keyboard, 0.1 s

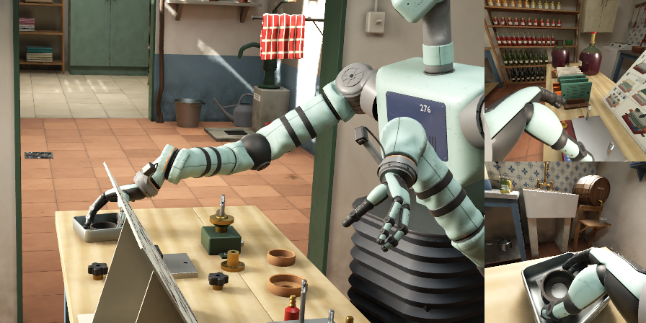R -277 549 1691, -29 78 -55, -89 0 46, 64, tips 13 0 105, 18 76 106, 3 77 106. L 211 380 1203, -64 70 -31, -44 0 90, 81, tips 13 10 103, 18 -89 104, 3 -90 105. Base. Camera 571, 1 23 97, 100 -5 0

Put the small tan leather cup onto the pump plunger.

R> z4
